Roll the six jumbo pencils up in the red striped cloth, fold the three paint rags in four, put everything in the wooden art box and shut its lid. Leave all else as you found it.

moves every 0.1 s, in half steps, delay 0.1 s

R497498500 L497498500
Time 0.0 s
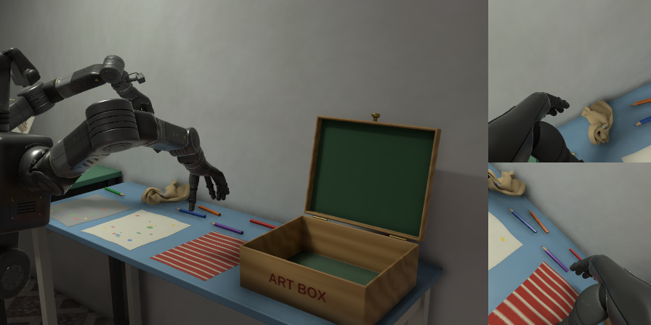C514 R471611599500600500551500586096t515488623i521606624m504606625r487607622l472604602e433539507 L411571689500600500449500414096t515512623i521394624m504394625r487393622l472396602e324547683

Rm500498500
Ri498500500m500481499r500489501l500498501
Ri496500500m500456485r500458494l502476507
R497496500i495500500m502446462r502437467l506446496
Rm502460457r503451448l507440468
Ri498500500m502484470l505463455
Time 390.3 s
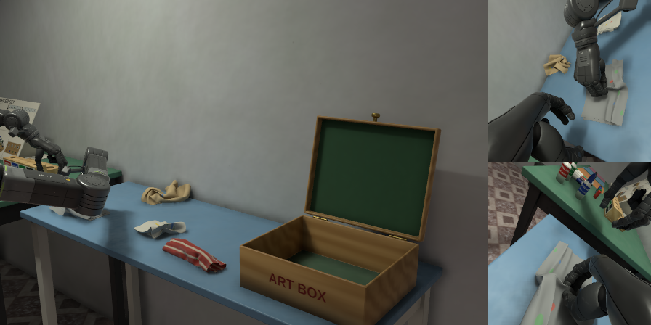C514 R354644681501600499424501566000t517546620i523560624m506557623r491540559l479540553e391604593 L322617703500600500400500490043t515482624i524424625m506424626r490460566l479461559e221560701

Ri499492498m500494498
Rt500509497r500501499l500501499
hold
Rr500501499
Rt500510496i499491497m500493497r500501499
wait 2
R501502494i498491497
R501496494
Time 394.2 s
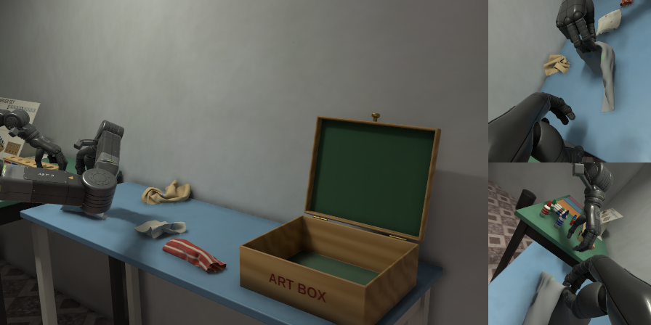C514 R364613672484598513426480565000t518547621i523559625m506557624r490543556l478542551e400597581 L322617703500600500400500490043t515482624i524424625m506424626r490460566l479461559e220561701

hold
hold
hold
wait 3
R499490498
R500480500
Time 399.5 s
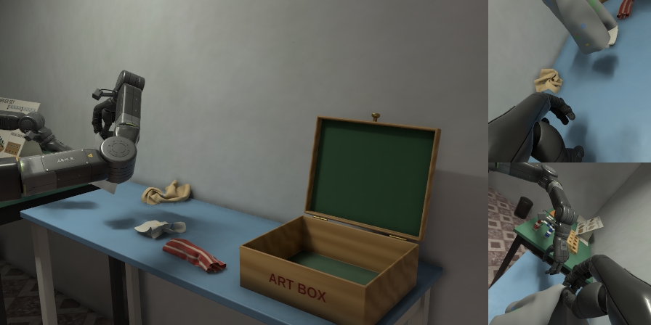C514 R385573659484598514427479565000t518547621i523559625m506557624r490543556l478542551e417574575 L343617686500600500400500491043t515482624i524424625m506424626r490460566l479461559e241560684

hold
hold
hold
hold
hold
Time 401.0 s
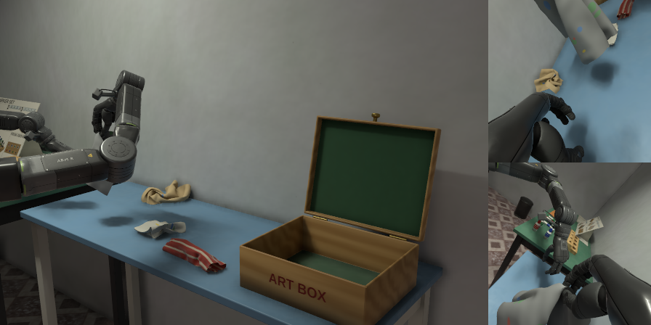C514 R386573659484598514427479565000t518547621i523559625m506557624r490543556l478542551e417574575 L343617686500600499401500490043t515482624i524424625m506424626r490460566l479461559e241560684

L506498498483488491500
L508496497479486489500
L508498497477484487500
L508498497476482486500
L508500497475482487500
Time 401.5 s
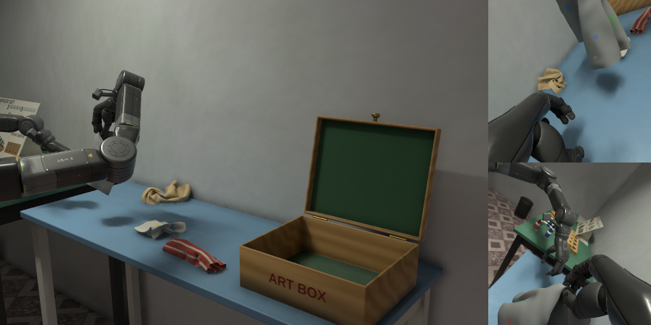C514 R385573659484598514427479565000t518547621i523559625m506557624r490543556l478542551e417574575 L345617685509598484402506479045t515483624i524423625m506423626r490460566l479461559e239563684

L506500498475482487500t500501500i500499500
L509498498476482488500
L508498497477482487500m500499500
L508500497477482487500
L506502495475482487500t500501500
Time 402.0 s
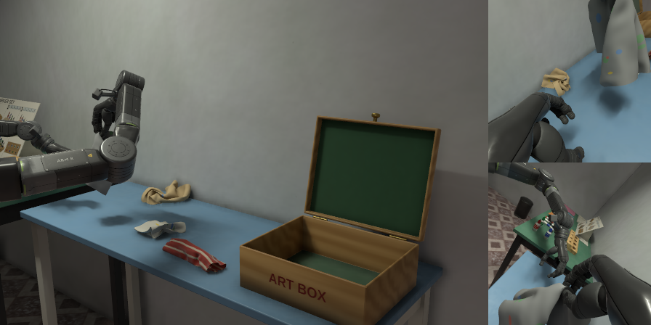C514 R386573659484598514427479565000t518547621i523559625m506557624r490543556l478542551e417574575 L347617685524591467408510462046t515484624i524423625m506423626r490460566l479461559e236567684

L509500495475482487500e494512499
L508500497477482487500i500499500e494510499
L506500495477484487500e493506498
L506502495476482488500m500499499e492514499
L508498494476482486500e493510498
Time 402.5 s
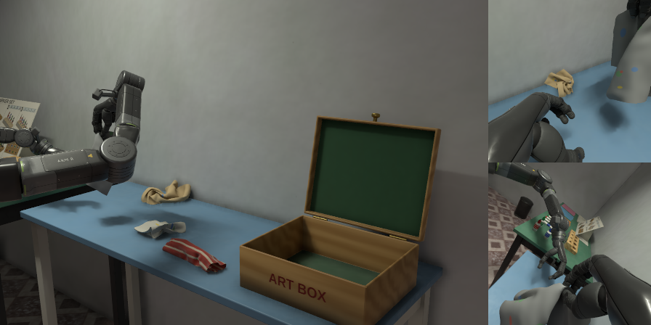C514 R386573659484598514427479565000t518547621i523559625m506557624r490543556l478542551e417574575 L350617684540579453416511447047t515484624i524422625m506422626r490460566l479461559e233570683

L508504494475482487500
L509498495476482486500
L505504494476482488500t500501500i500499500
L507500492477484487500
L508500494477484487500
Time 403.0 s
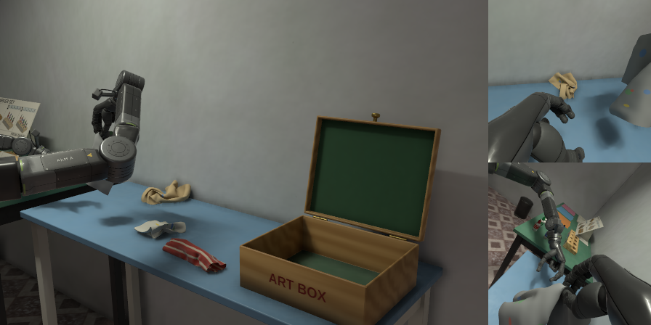C514 R385573659484598514427479565000t518547621i523559625m506557624r490543556l478542551e417573575 L352617683556563446427506432048t515485624i524421625m506421625r490460566l479461559e232573683

L508500494479484489500
L507500492480486490500
L505500494485490491500
L505500496491492495500e514472505
hold
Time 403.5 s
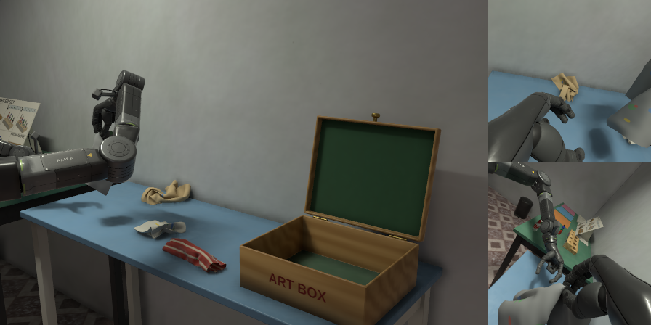C514 R385573659484598514427479565000t518547621i523559625m506557624r490543556l478542551e417573575 L354617682567548444435501424049t515485624i524421625m506421625r490460566l479461559e232572683

hold
L499498496500500500500
hold
hold
hold
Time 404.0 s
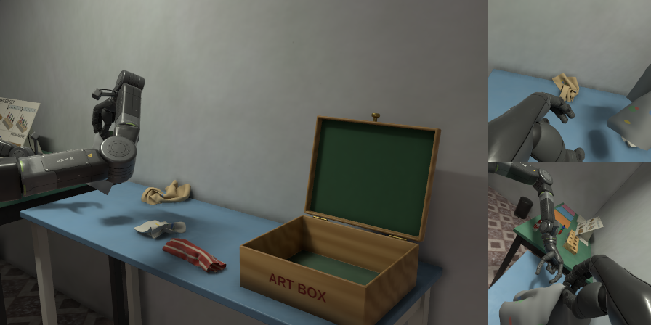C514 R385573659484598514427479565000t518547621i523559625m506557624r490543556l478542551e417574575 L355617682568547444436500423049t515485624i524421625m506421625r490460566l479461559e233569683

hold
L502498496
hold
hold
hold
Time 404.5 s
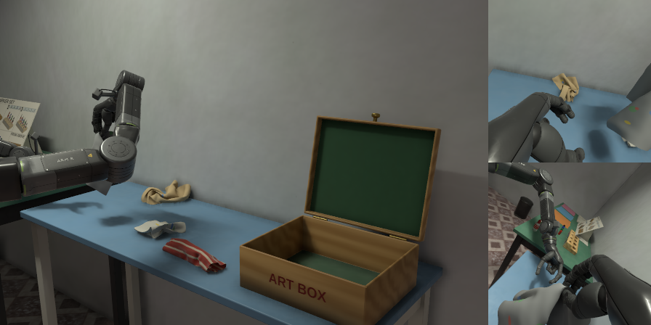C514 R385573659484598514427479565000t518547621i523559625m506557624r490543556l478542551e417574575 L355617682568547444436500423049t515485624i524421625m506421625r490460566l479461559e234569683

hold
hold
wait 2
R499498496500496500500
R497498492500492500500
R494498489500488500500
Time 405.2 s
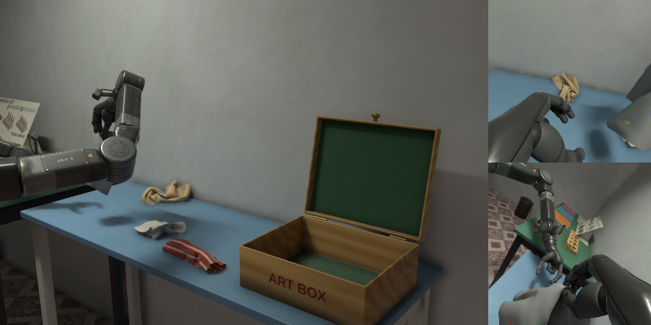C514 R385573659484598513426479563000t518547621i523559625m506557624r490543556l478542551e416574575 L355617682568547444436500423049t515485624i524421625m506421625r490460566l479461559e234569683

R494500489500484497500
R491500489500482497500
R491500489499480498500
R493498488499482498500
R493498488500482500500
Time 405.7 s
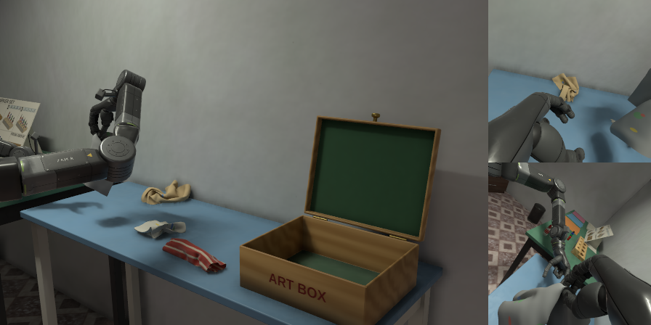C514 R384574656484598511417481552000t518547621i523559625m506557624r490543556l478542551e415574578 L355617682568547444436500423049t515485624i524421625m506421625r490460566l479461559e234569683

R490498487500482500500
R493500488499480498500
R493500488500480497500
R491500489500482497500
R491500489499482498500
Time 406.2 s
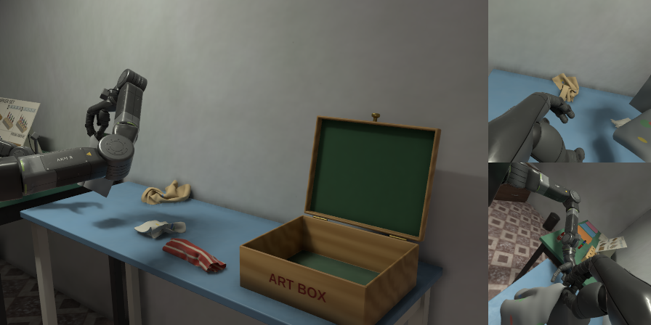C514 R382574654484598508409482538000t518547621i523559625m506557624r490543556l478542551e413573581 L355617682568547444436500423049t515485624i524421625m506421625r490460566l479461559e234569683

R493500488499482498500
R493500488499482498500
R493500488499482498500
R491500489499480498500
R492500486499480498500
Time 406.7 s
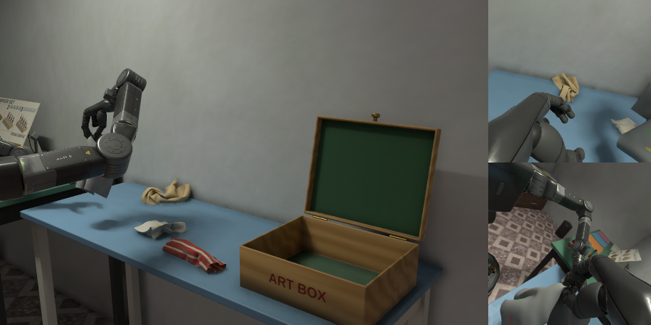C514 R380575652484599505405483525000t518547621i523559625m506557624r490543556l478542551e411573583 L355617682568547444436500423049t515485624i524421625m506421625r490460566l479461559e234569683

R490500487499482498500
R493500488502482499500e493492508
R493500488502482499500e495488506
R493500488499482498500e493486508
R493500488499482498500e493488508
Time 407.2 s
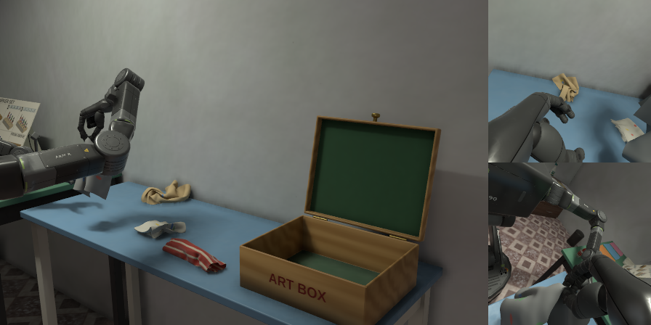C514 R378575649485599502401484507000t518547621i523559625m506557624r490543556l478542551e409571586 L355617682568547444436500423049t515485624i524421625m506421625r490460566l479461559e234569683

R491500489499482498500e493486508
R491500489500482497500e494488505
R491500489499484498500e494488505
R495498491500488500500e497488502
R497498492500492500500e499490498
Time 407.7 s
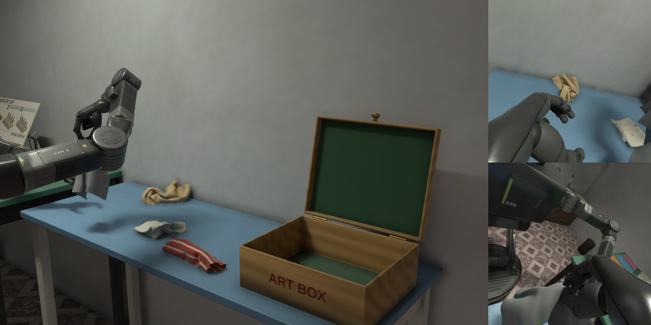C514 R376576647486599499401486493000t518547621i523559625m506556624r490543556l478542551e408568587 L355617682568547444436500423049t515485624i524421625m506421625r490460566l479461559e234569683

hold
hold
hold
hold
hold
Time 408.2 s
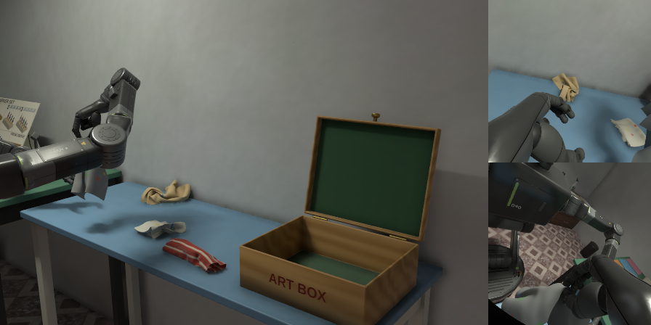C514 R376576647486599499401486490000t518547621i523559625m506556624r490543556l478542551e408567586 L355617682568547444436500423049t515485624i524421625m506421625r490460566l479461559e234569683

hold
hold
hold
hold
hold
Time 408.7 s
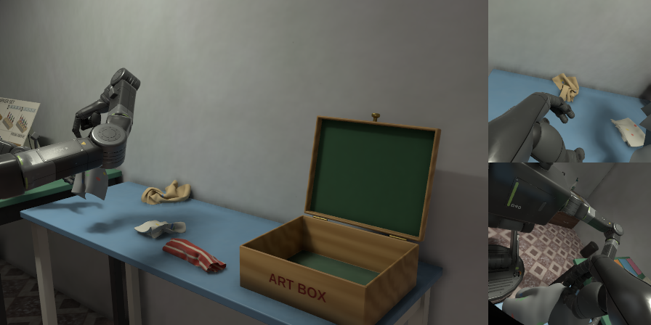C514 R376576647486599499401486490000t518547621i523559625m506556624r490543556l478542551e408567586 L355617682568547444436500423049t515485624i524421625m506421625r490460566l479461559e234569683

hold
hold
hold
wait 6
L510494490497504500500
L511490489496506498500t500499500
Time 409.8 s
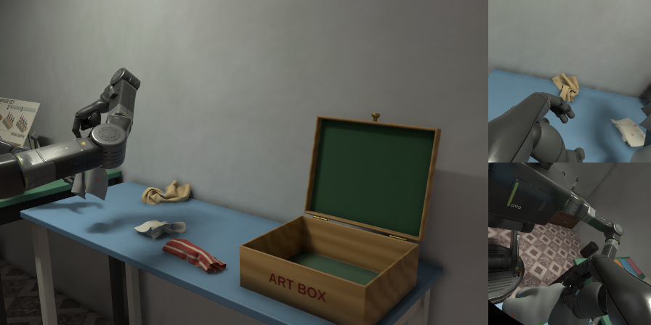C514 R376576647486599499401486490000t518547621i523559625m506556624r490543556l478542551e408567586 L355617682568547444436500423049t515485624i524421625m506421625r490460566l479461559e234569683

L510486490494512495500i500501500m500501500
L513478487492516493500t500498500i500502500m500502500
L516478485489518493500t501494500i500503500
L522472483491518492500t500498500i500502500
L521476481489518493500t500496500i500502500m500502500
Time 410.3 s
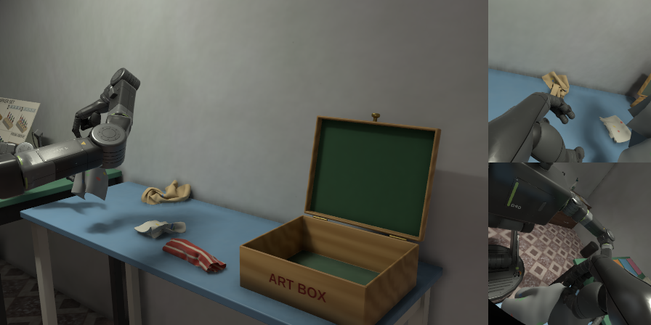C514 R376576647486599499401486490000t518547621i523559625m506556624r490543556l478542551e408567586 L358614679563541434428498430045t515483624i524423625m506423625r490460566l479461559e233586683

L519476482489518493500t500501500
L519476482489518493500t500496500i500502500
L521476484491518492500t500501500m500501501
L521478484491518492500t500495499i500502500m500502500
L521478484489518493500t500501500m500502500
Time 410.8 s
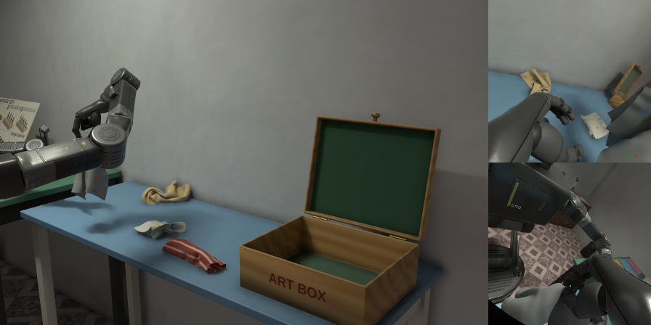C514 R376576647486599499401486490000t518547621i523559625m506556624r490543556l478542551e408567586 L363608675553530421417498444039t515480624i524426625m506425625r490460566l479461559e241595684

L521478484491518495500t500501500
L519478482491518495500t500501500i500501500m500501500
L521478481492518493500t500495500i500502500m500502500
L519478482489518493500t500499500e548528496
L518480484491516495500t500495499i500503499m500503499e545530493
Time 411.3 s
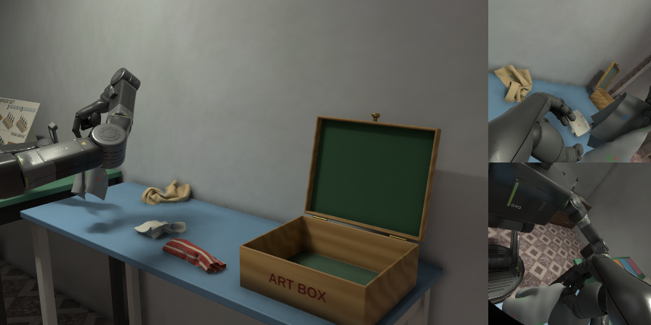C514 R376576647486599499401486490000t518547621i523559625m506556624r490543556l478542551e408567586 L367603671542521412410498456036t515478624i524428625m506427625r490460566l479461559e249599684

L516482485491514495500t500501500i500501500m500500501e541526494
L513486487495512496500
L508490491498508497500m500499501
L504492495499504498500
hold
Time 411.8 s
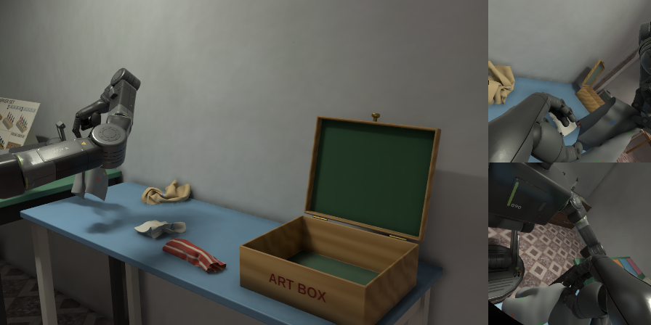C514 R376576647486599499401486490000t518547621i523559625m506556624r490543556l478542551e408567586 L371599668532514406406500467033t515477624i524429625m506428626r490460566l479461559e257604683

hold
hold
R500498497
hold
L500498500
hold
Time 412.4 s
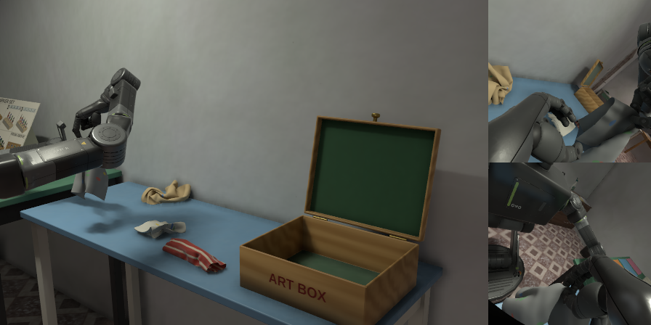C514 R376576647486599499401486490000t518547621i523559625m506556624r490543556l478542551e408567586 L371599668532514406405500468034t515477624i524429625m506428626r490460566l479461559e258604683

hold
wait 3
B500493500
B500479500
B500464500
B501458500
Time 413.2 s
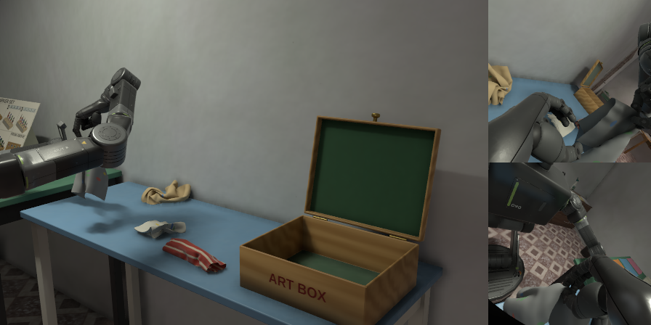C514 R379576644487599498401487490000t518547621i523559625m506556624r490543556l478542551e415567581 L374599666532513406405500467034t515477624i524429625m506428626r490460566l479461559e264604678

B501463500
B500478500
hold
hold
hold
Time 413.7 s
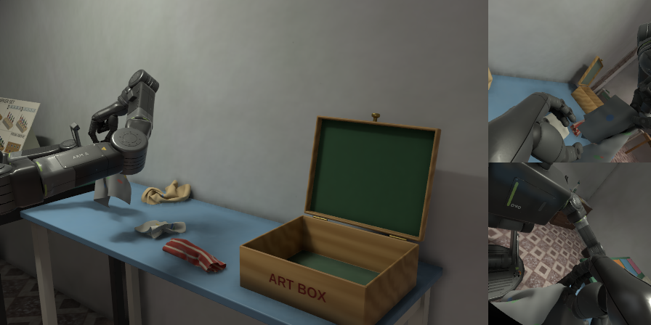C514 R391576634485599499402485491000t518547621i523559625m506556624r490543556l478542551e422567575 L386599656532514406405500468034t515477624i524429625m506428626r490460566l479461559e272604672

hold
hold
hold
hold
hold
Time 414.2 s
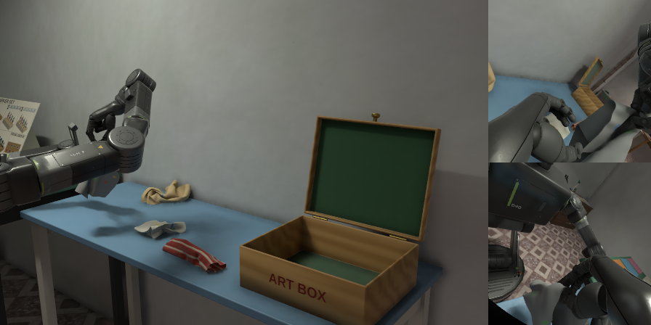C514 R390576635486599499401486491000t518547621i523559625m506556624r490543556l478542551e422567575 L385599657532514406405500468034t515477624i524429625m506428626r490460566l479461559e272604672

R499498498 L499498498
hold
hold
hold
hold
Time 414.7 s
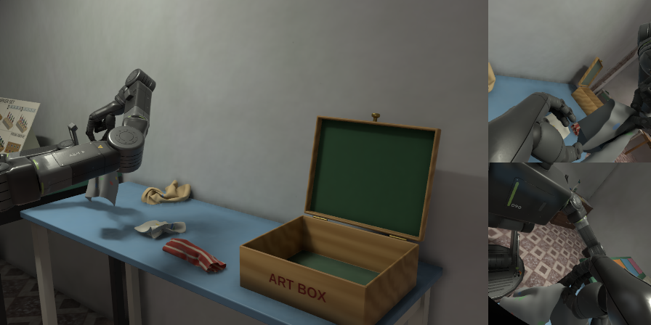C514 R390576636486599499401486490000t518547621i523559625m506556624r490543556l478542551e422567575 L384599657532514406405500468034t515477624i524429625m506428626r490460566l479461559e272604672

hold
hold
hold
hold
hold
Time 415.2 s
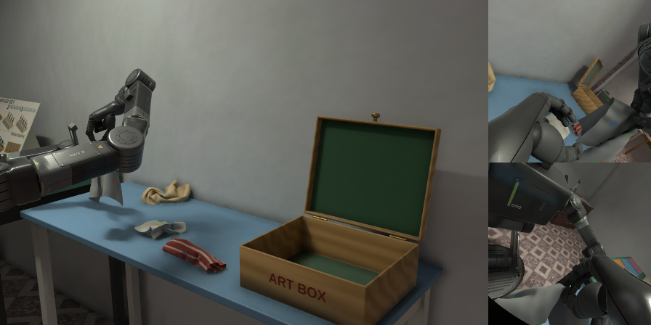C514 R390576636486599499401486490000t518547621i523559625m506556624r490543556l478542551e422567575 L384599657532514406405500468034t515477624i524429625m506428626r490460566l479461559e272604672

hold
hold
hold
hold
hold
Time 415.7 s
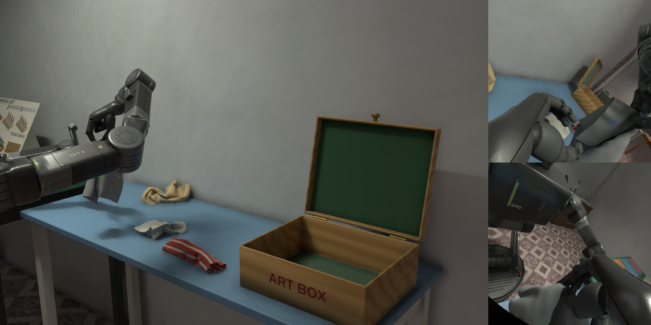C514 R390576636486599499401486490000t518547621i523559625m506556624r490543556l478542551e422567575 L384599657532514406405500468034t515477624i524429625m506428626r490460566l479461559e272604672

hold
hold
hold
hold
L501498492
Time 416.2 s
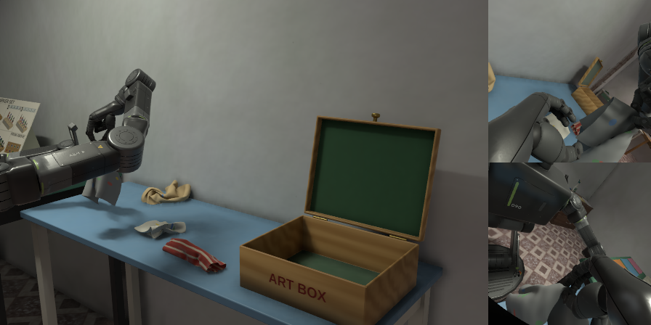C514 R390576636486599499401486490000t518547621i523559625m506556624r490543556l478542551e422567575 L384599657532514406405500468034t515477624i524429625m506428626r490460566l479461559e272604672

L503498485m500501499
L506500478
L508500474
L509500470t500495500i500502500m500502500
L509500470t500499500i500501500m500501500
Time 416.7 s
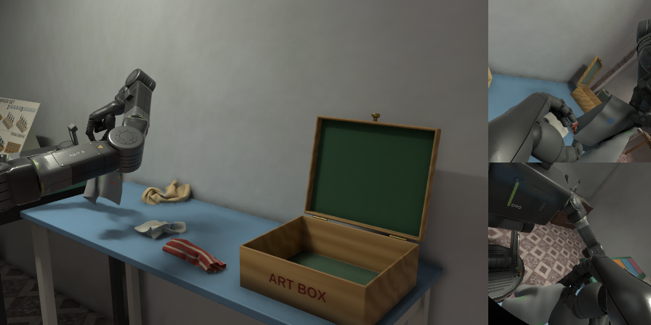C514 R390576636486599499401486490000t518547621i523559625m506556624r490543556l478542551e422567575 L386599654532514406405500468033t515477624i524429625m506429625r490460566l479461559e272604672

L509500470t500495499i500503499m500502499
L509500473t500501500i500501500m500499500
L509500473i500499500m500500501
L507500477i500499501
L505500481
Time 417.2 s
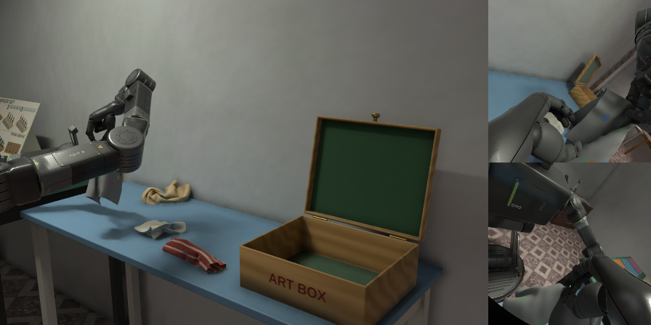C514 R390576636486599499401486490000t518547621i523559625m506556624r490543556l478542551e422567575 L388600647532514406405500468029t515475624i524431625m506430625r490460566l479461559e273605671

L503500488
L502500493
hold
hold
Li500502499m500501499
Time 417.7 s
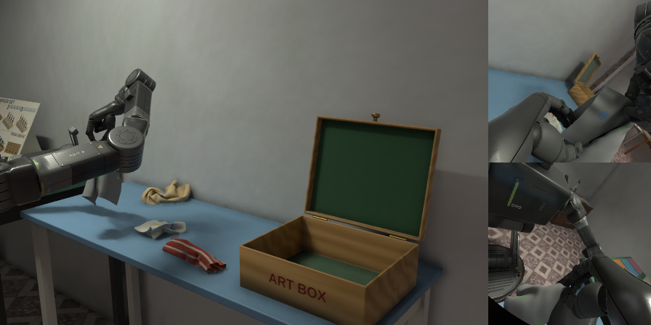C514 R390576636486599499401486490000t518547621i523559625m506556624r490543556l478542551e422567575 L389600645532514406405500468030t515475624i524431626m506431626r490460566l479461559e274606671

Lt500494499i500505499m500504499r500500499
Lt500499500i500502500m500503500r500499500
Lt500497500i500501500m500501500
Lt501490498i499505499m500505499r500500498l500500498
Lt500499500i500501500m500501500r500501500l500500501
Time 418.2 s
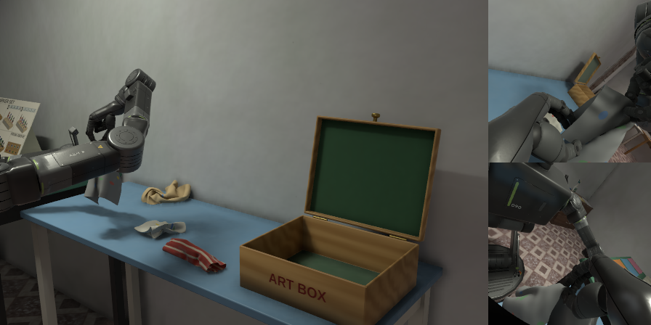C514 R390576636486599499401486490000t518547621i523559625m506556624r490543556l478542551e422567575 L389600645532514406405500468023t515472624i524434625m506434625r490459566l479461559e274606671

Lt500496499i500503499m500503499r500500499l500500499
Lt499503502i500500501m500500501r500500501l500500501
Lt500499500i500501500m500501500
Lt501490497i499504499m500505498r500500498l500500499
Lt500498500i500503500m500503500r500500501l500500501
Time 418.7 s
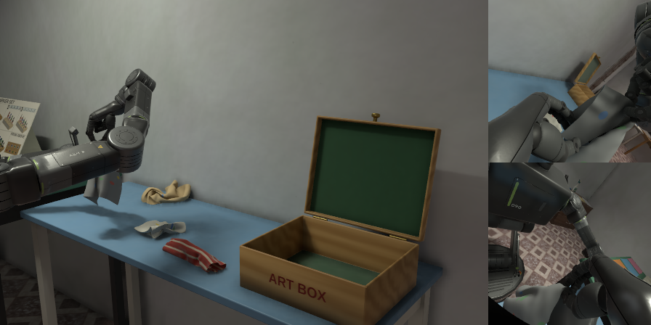C514 R390576636486599499401486490000t518547621i523559625m506556624r490543556l478542551e422567575 L389600645532514406405500468017t515469624i523437625m506437625r490460565l479461559e274606671

Lt500498500i500501500m500501500r500500501l501500500
Lt500493498i500504499m500503499r500499498l500500498
Lt502482494i499509497m499508497r500500497l501500497
Lr500500497
Lm500505498r500500497l501499498
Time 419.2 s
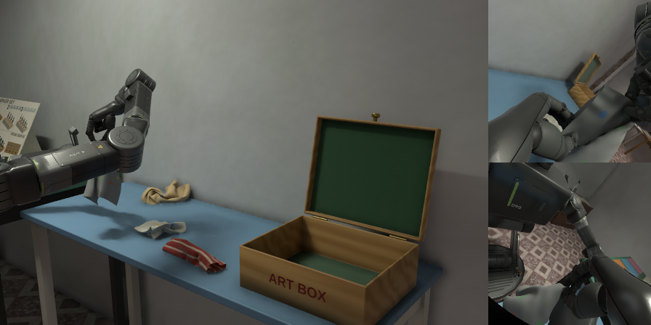C514 R390576636486599499401486490000t518547621i523559625m506556624r490543556l478542551e422567575 L389600645532514406405500468000t516457621i523443624m506443623r490460563l479461557e274606671

Lt501489496i499507498m500505498l500500498
Lm500505498r500500497l500500498
Lr500500497l500500498
Lt500488495i498508497m500506498l500499498
Lr500499498l500499498
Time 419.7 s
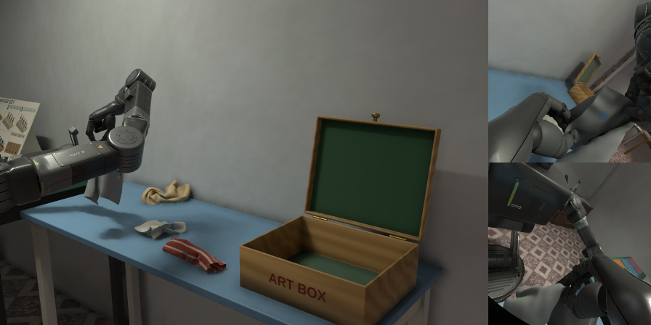C514 R390576636486599499401486490000t518547621i523559625m506556624r490543556l478542551e422567575 L389600645532514406405500468000t517456621i523443624m506445623r491460559l479460554e274606671

Li499509497l500499498
Lr499499498
Lr499499499l500499499
Li498509497
Lr500498499
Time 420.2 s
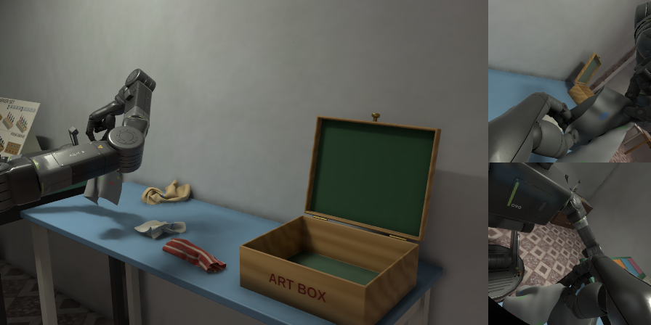C514 R390576636486599499401486490000t518547621i523559625m506556624r490543556l478542551e422567575 L389600645532514406405500468000t517456622i524443624m506446623r490458557l478459551e274606671

Lt500487495
hold
Lm500506498
Li498510497
Lt500486494
hold
Li498510496m499507497
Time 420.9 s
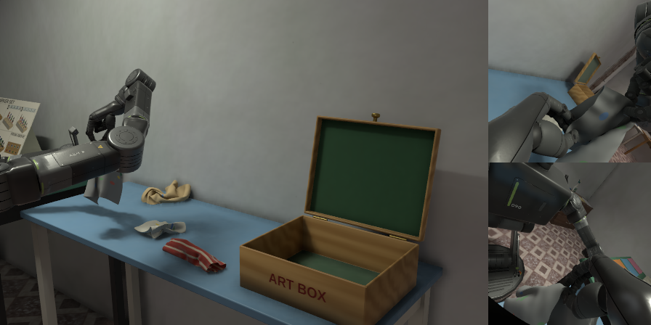C514 R390576636486599499401486490000t518547621i523559625m506556624r490543556l478542551e422567575 L389600645532514406405500468000t517457622i524443625m506446624r490457556l478458551e274606671

Lt500485494
hold
hold
Li498511496
hold
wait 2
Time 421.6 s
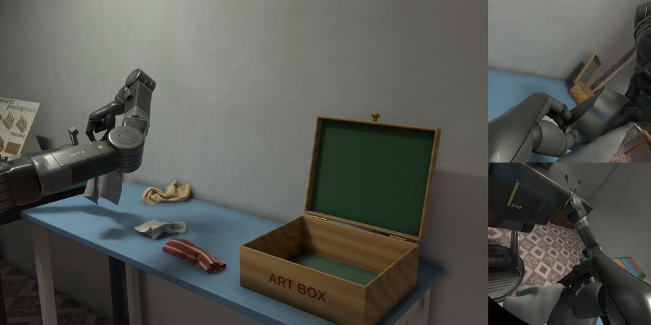C514 R390576636486599499401486490000t518547621i523559625m506556624r490543556l478542551e422567575 L389600645532514406405500468000t517456622i524443625m506448623r490457556l478458551e274606671

R500498497500502500500 L496494501t500485493
R500498497500504500500 L492488506503498500500
R502500499500506500500 L487482513507498502500
R501500502500508500500 L484480515507498502500
R501500502500510500500 L482478516507498502500
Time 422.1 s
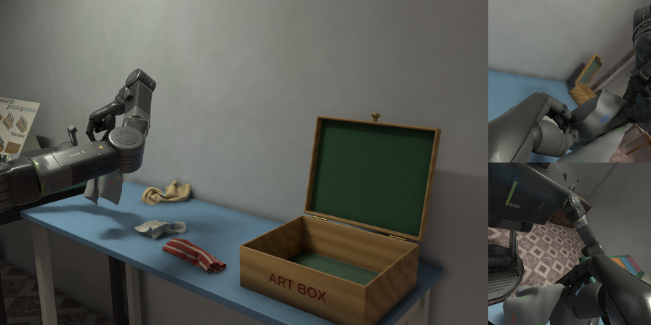C514 R390576636486599499401486493000t518547621i523559625m506556624r490543556l478542551e422567575 L388599646533516407406500467000t518456622i524443625m506449623r490457556l478458551e272604672

R503500500500510500500 L484478518507498502500e485472509
R502502499500508500500 L484476518508498504500e486470508
R503502500501508502500 L484476518508498504500e485474507
R503500500502508499500 L482476516507498502500
R503500500500510500500 L482480516508496501500
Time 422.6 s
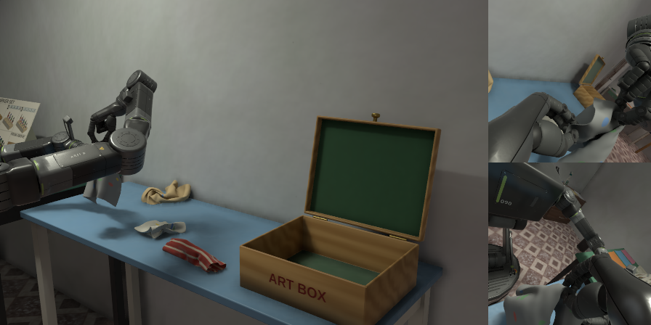C514 R391577637486599500401486501000t517547621i523559625m506556624r490543556l478542551e424568573 L383593652534523409406499465000t518456622i524443625m506449623r490457556l478458551e267597674

R502500499500510500500 L484476518508496501500
R502500499500510500500 L484476515507498502500
R503500500502508499500 L485474514507498502500
R503500500500508500500 L487474510508498504500
R503502500500508500500 L489470509512494506500
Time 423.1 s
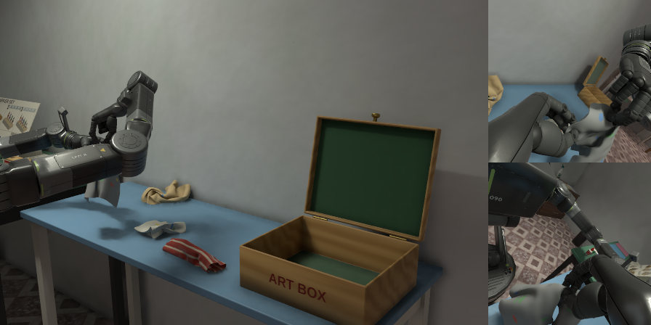C514 R391577637486599501401486508000t517547621i523559625m506556624r490543556l478542551e425569571 L379589656536528411407500463000t518456622i524443625m506449623r490457556l478458551e264593675

R503500500500510500500 L491470507513492507500
R503500500501510502500 L491466505516490508500
R503500500501510502500 L492466503516490508500
R504500499500508500500 L493464501516490508500
R503500500500508500500 L494466499517488509500e493452501
